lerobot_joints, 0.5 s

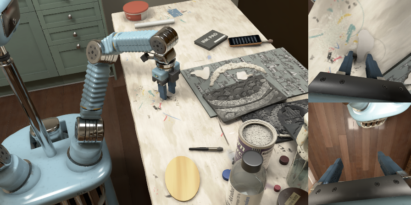R joints -3 -5 26 80 -17 113 24, 320 -202 945, 0 0 -100, 0 100 0, 94. L joints -5 -20 -28 79 -29 108 -9, 206 519 892, 1 0 -100, -42 91 0, 36. Torso joints 243. Camera 1005 229 1640, -70 21 -68, 35 93 -8
{"right_j1.pos": -3.4, "right_j2.pos": -5.0, "right_j3.pos": 26.1, "right_j4.pos": 80.4, "right_j5.pos": -16.6, "right_j6.pos": 113.3, "right_j7.pos": 23.9, "right_grip.pos": 100, "left_j1.pos": -5.4, "left_j2.pos": -20.5, "left_j3.pos": -28.0, "left_j4.pos": 79.2, "left_j5.pos": -29.5, "left_j6.pos": 108.0, "left_j7.pos": -9.0, "left_grip.pos": 38, "t1.pos": 242.6}

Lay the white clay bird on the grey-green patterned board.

{"right_j1.pos": -3.4, "right_j2.pos": -5.0, "right_j3.pos": 26.1, "right_j4.pos": 80.4, "right_j5.pos": -16.6, "right_j6.pos": 113.3, "right_j7.pos": 23.9, "right_grip.pos": 100, "left_j1.pos": -5.4, "left_j2.pos": -20.4, "left_j3.pos": -28.0, "left_j4.pos": 79.1, "left_j5.pos": -29.4, "left_j6.pos": 108.1, "left_j7.pos": -8.9, "left_grip.pos": 11, "t1.pos": 242.6}
